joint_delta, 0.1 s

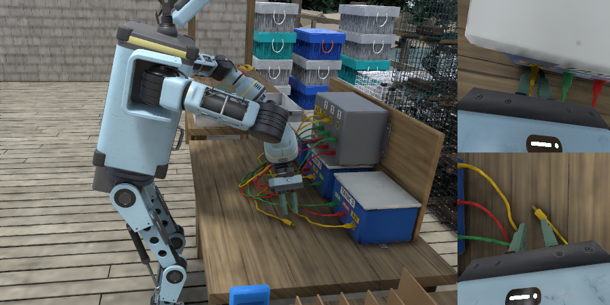R joints 93 22 -121 86 -116 81 -26, 471 -237 39, 10 -50 -86, -98 -21 1, 30. L joints 94 40 -121 64 -104 27 -138, 631 382 50, 48 0 -88, 0 -100 0, 14. Torso joints 485. Base. Camera 72 -1358 738, 14 91 -38, 99 -14 3

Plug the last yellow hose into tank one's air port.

R514507504519506512501500 L502504498509490500511486 B500500500
